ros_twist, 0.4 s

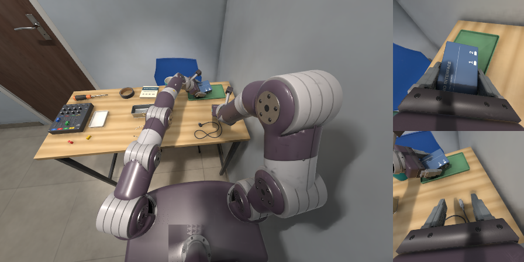R 492 -179 114, 76 -11 -64, -14 -99 1, 59. L 734 -113 49, 47 -61 -64, -88 -31 -36, 79. Camera 14 -8 628, 56 -6 -83, -10 -99 0

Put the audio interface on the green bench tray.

right_twist: {linear: {x: 0.000, y: 0.000, z: 0.000}, angular: {x: 0.00, y: 0.00, z: 0.00}}
right_gripper: {position: 0.059}
left_twist: {linear: {x: 0.002, y: -0.002, z: -0.022}, angular: {x: 0.00, y: 0.00, z: 0.00}}
left_gripper: {position: 0.070}
